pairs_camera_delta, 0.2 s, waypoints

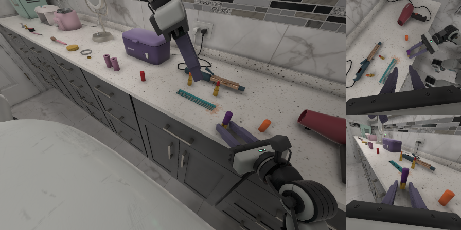R 179 40 479, -23 -43 87, 97 -18 16, 37. L 63 -118 378, 45 61 65, -2 74 -68, 38. Camera 396, 0 -67 -74

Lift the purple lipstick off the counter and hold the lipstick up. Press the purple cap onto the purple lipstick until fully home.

R: position x=-1 y=+1 z=+0 rotation rx=-0.3 ry=-0.1 rz=-0.2 grip=+1 | L: position x=+0 y=+0 z=+0
